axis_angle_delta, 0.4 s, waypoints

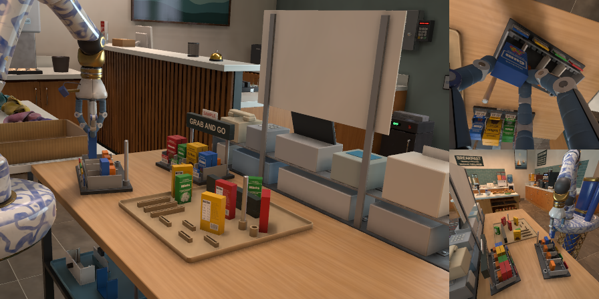R 403 245 185, -2 1 -100, 26 97 0, 27, tips 0 -46 147, 7 6 147, -7 6 147. Base. Camera -60 -1055 491, 57 78 -25, 81 -58 5

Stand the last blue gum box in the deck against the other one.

position: 0.0 0.1 -3.7; rotation: -0.02 -1.00 0.00 0.5; gripper: 1.2; thumb: 0.0 1.8 -0.4; index: -0.7 -1.1 -0.6; middle: 0.7 -1.1 -0.6
base: 0.0 0.0 0.0
